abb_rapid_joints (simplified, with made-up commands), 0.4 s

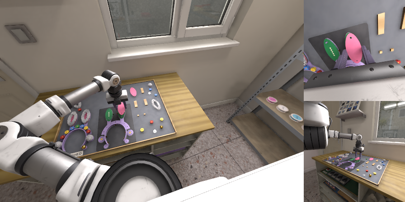R joints -63 96 95 112 87 83 133, 696 57 61, 0 0 -100, -3 -100 0, 44. Torso joints 610. Base. Camera 245 -20 598, 63 -17 -75, -26 -96 0
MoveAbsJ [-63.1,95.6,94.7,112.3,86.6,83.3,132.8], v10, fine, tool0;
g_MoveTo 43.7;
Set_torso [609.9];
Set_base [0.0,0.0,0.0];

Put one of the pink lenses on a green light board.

MoveAbsJ [-64.5,95.3,95.2,112.6,87.0,82.8,133.1], v30, fine, tool0;
g_MoveTo 34.7;
Set_base [0.1,0.0,0.0];
